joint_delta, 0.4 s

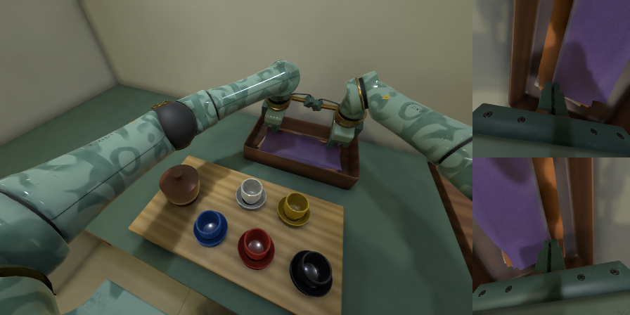R joints 97 8 -84 48 -137 92 104, 713 -91 45, 27 0 -96, 96 1 27, 3. L joints 91 7 -67 49 87 -101 -21, 715 94 50, 28 0 -96, -96 1 -28, 2. Torso joints 214. Base. Head 22 47. Camera 197 30 446, 63 25 -73, 37 -93 0

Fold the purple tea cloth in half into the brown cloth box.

R495492504480497480498497 L501489500469481529473499 B500500500
